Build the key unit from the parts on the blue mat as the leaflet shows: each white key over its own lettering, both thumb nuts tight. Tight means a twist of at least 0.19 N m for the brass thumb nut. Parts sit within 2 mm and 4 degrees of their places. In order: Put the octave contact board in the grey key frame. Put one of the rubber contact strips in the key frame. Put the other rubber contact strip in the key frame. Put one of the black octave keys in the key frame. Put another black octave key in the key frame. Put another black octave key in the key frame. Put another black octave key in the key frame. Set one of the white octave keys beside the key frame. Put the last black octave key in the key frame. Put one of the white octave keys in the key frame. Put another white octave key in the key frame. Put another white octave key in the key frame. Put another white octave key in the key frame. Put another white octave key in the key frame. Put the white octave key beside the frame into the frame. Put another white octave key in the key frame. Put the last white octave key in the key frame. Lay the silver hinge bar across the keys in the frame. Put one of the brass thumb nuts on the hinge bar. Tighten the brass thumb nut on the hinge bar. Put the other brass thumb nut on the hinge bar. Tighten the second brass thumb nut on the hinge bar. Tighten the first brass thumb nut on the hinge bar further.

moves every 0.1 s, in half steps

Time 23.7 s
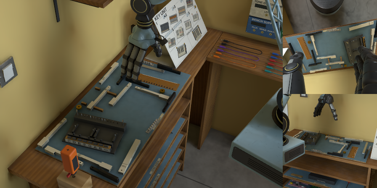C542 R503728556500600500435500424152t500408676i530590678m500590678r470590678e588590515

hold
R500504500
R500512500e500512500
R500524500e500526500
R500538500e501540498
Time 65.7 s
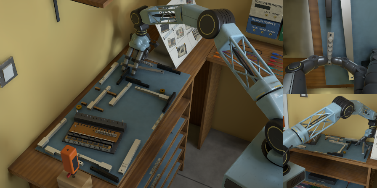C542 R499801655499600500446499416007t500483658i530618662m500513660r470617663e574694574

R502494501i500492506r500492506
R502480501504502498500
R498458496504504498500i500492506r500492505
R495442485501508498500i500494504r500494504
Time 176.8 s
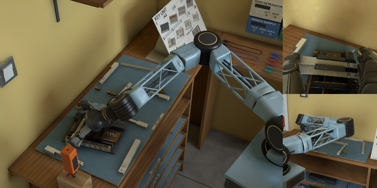C542 R433787524427563526525489596152t500400671i530594676m500595675r470600673e569728582

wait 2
Rt500502501r500497502
Rt500499500r500500501
Ri500501500m500501500r500500499
Rt500499499i500501499m500501499r500500499
Rt500499499i500502499m500502499r500501499
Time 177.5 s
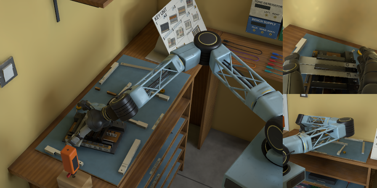C542 R433787524427563526525489596152t500399671i530594676m500595675r470600673e569728582

Rt500496497i500508495m500506496r500505497
Rm500507496r500503498
hold
Ri500503498
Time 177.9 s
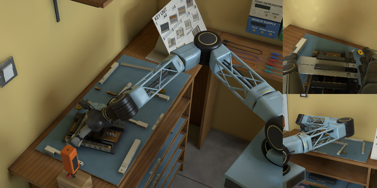C542 R433787524427563526525489596152t500395669i530602671m500601671r470603670e569728582

hold
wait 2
R500492500
R498484496501496498500
R495476488504488490500
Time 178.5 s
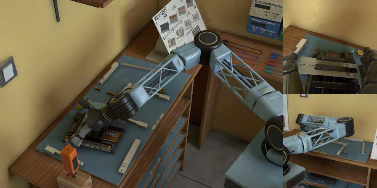C542 R433785524427563526524489596152t500395668i530603671m500602671r470603670e569727582

R493474478509476481500
R488480465509464474500
R486488458509454468500e484448478
R483494456509448468500e478458476
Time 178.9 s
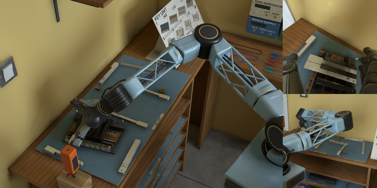C542 R431782518433573514500481598152t500395668i530603670m500602671r470603670e567717579

R483496456506446471500e478438468
R483496456505446476500e477422459
R483496459503448479500e476452466
R484496460500446482500e475506483
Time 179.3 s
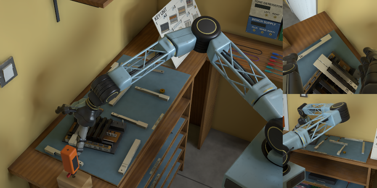C542 R428781508445584496462480590152t500395668i530603670m500602671r470603670e562705572

R485500463499446483500e467548492
R483502459496444486500e461566493
R481508455496440489500e454574486
R481516457494440492500e450580481
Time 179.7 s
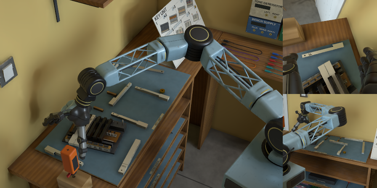C542 R425781501458588478432486572152t500395668i530603670m500602671r470603670e555716570

R481526457491442495500e453584478
R485534463490450496500e457578476
R488532474493464499500
R495522485496478502500
